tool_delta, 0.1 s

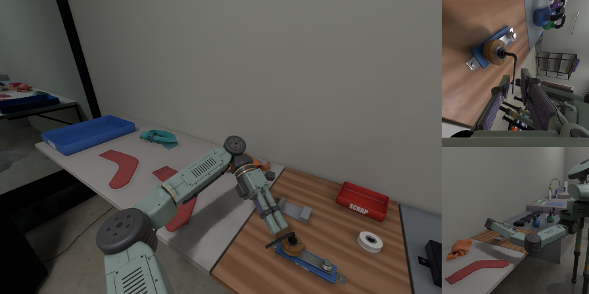R 139 419 363, 41 50 -76, 24 -87 -44, 21. Base. Camera 521, 0 46 89, 100 0 0

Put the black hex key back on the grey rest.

R500500504500500500500 B500500500
